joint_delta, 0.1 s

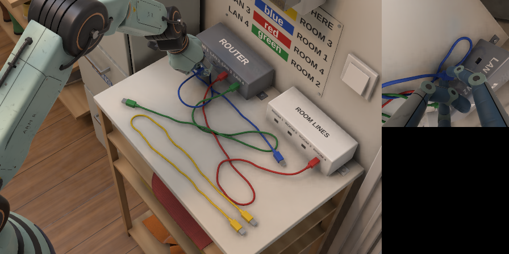R joints -31 44 87 -31 22 45, 577 313 40, 41 8 -91, 89 18 42, 21, tips 0 28 102, 13 3 148, -13 4 147. Torso joints 291. Base. Camera 156 -559 1149, 24 53 -82, 91 -42 0

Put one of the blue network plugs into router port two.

R496507481479514546485t500500500i488499495m511498495
